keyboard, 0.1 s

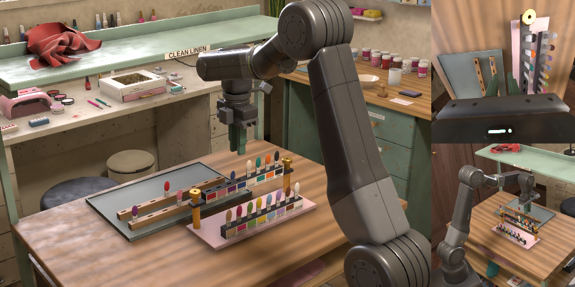R 40 554 1267, 0 100 -1, 58 -1 -81, 19. Base. Camera 706, -1 39 92, 100 3 0

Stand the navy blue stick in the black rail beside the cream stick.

> a4 f15 w10
